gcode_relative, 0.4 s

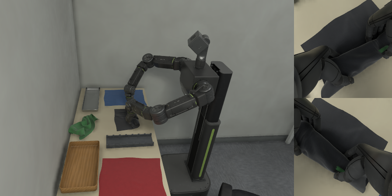R 460 -151 23, -62 21 -75, 77 4 -63, 22, tips 13 17 105, 19 57 107, 3 46 105, -10 46 102, -25 58 94. L 462 -51 25, -62 -27 -74, -77 4 64, 26, tips 14 -10 105, 19 -50 106, 3 -47 106, -11 -48 103, -25 -57 94. Base. Camera 636 1297 1069, -16 -84 -52, -99 14 7

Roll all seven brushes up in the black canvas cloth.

T1 G91 G1 X-4.0 Y-0.8 Z1.4 A0.4 B3.9 C-0.2 S20.9
T1 M100 (middle) 0.9 -0.2 0.9
T2 G91 G1 X-4.1 Y-0.9 Z0.7 A0.0 B3.9 C0.8 S11.1
